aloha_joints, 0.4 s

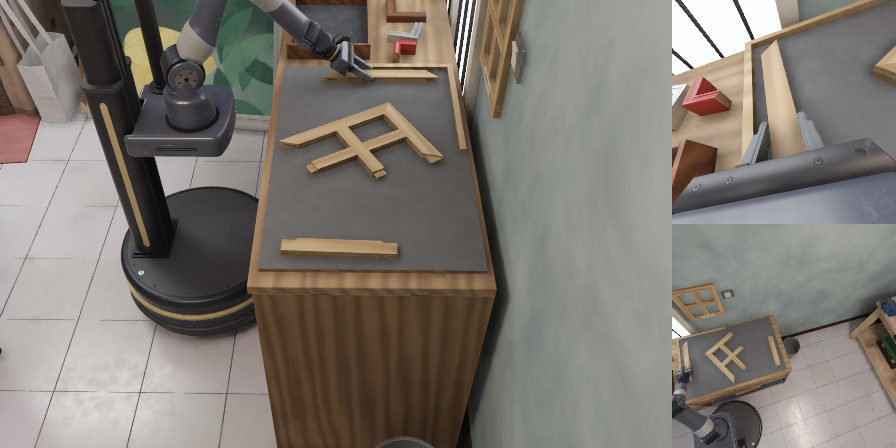R joints -20 37 105 51 -21 143, 597 133 32, 81 1 -59, 1 -100 0, 40. Torso joints 431. Base. Camera 550 -1663 1253, -2 69 -73, 100 2 -1
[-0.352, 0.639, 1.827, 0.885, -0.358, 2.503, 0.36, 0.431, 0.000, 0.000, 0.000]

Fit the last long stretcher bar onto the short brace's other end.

[-0.251, 0.502, 1.825, 1.121, -0.198, 2.166, 0.24, 0.431, 0.000, 0.000, 0.000]
